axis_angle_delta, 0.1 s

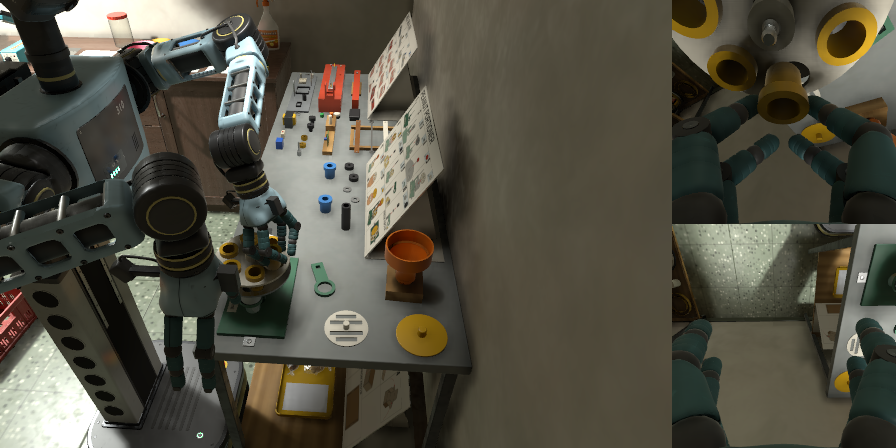R 404 -401 1147, 0 0 -100, 0 100 0, 112, tips 19 -66 131, 19 66 131, -19 66 131, -19 -66 131. L 444 -129 1035, 30 -17 -94, 50 87 0, 31, tips 18 23 131, 19 -24 131, -19 -12 128, -19 12 128. Base. Camera 588 -749 1631, -5 77 -64, 100 6 0

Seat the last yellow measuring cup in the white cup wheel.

right position: 0.0 0.0 0.0; thumb: 0.0 0.0 0.0; index: 0.0 0.0 0.0; middle: 0.0 0.0 0.0; ring: 0.0 0.0 0.0
left position: 0.0 0.0 0.0; rotation: -0.26 -0.96 -0.08 0.1; gripper: 1.6; thumb: 0.0 -0.8 -0.2; index: 0.0 1.4 -0.4; middle: 0.0 0.0 0.0; ring: 0.0 0.0 0.0
base: 0.0 0.0 0.0
